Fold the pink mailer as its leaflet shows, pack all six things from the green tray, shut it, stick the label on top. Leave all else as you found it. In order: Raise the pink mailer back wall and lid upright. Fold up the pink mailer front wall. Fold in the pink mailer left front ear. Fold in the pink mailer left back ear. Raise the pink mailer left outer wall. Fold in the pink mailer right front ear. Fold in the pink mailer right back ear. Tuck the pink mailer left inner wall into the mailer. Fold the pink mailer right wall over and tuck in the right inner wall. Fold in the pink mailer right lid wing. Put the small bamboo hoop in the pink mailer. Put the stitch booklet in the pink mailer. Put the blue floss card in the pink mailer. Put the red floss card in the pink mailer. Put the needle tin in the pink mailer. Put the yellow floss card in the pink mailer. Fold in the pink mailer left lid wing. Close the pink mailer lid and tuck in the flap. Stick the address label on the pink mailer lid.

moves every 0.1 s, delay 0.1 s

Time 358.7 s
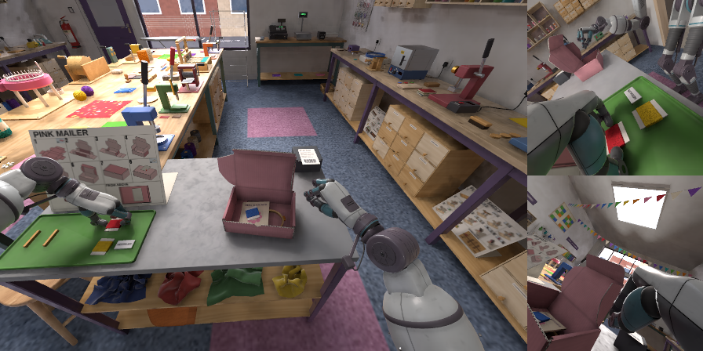C542 R537615356461562568470422554000t520548654i525563655m509554593e600650209 L368647351500600500400500496026t524474633i525410635m509445593e336573246 E500542

Lt500503502i500501500
Lt500500501i500502499m500500499
Lt500498500m500501496
Li500502499
L500497500t500496498i501505499m500500496
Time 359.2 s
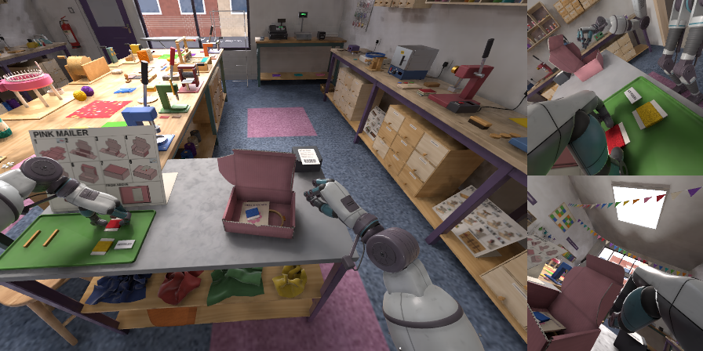C542 R537615356461562568470422554000t520548654i525563655m509554593e600650209 L368647352500600500400500496025t524475634i525412635m509446592e336573246 E500542

L500492500m500500496
L502485499m500500496
L504479498t500496499i500505499m500500496
L510473497m500500496
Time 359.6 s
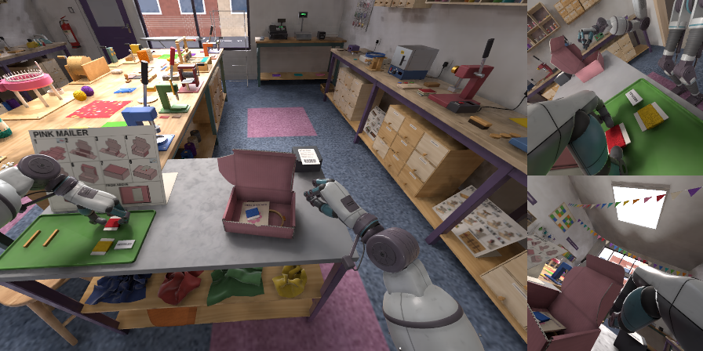C542 R537615356461562568470422554000t520548654i525563655m509554593e600650209 L369644351500600500400500496024t524474634i525413635m509446586e336572246 E500542

L517469497i501506498m500500496
L529471498500498500500
L543478500501495499500m500499497
L553484501501493499500e499496500
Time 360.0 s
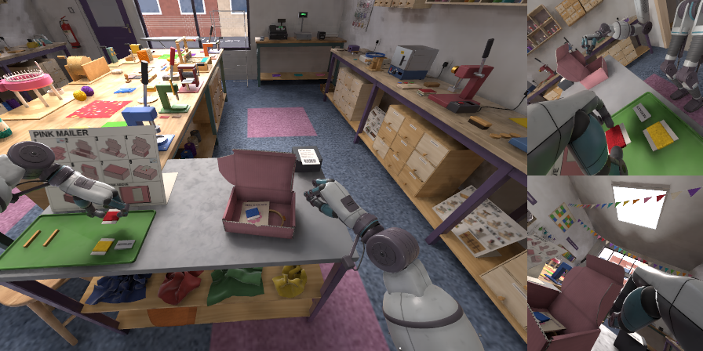C542 R537615356461562568470422554000t520548654i525563655m509554593e600650209 L376632350500600501400500495024t524474634i525413636m509446581e334568244 E500542

L556487502502493499500
L556487503502494499500
L557488502502494498500
L557488502502493498500
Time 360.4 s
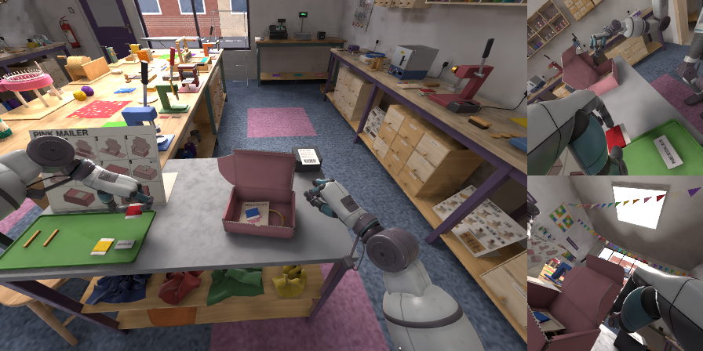C542 R537615356461562568470422554000t520548654i525563655m509554593e600650209 L398626351499600503401500485024t524474634i525413636m509445579e335568246 E500542

L556488502502493499500
L557489503502494499500e508510518
L557490503502495499500
L557494503502497499500
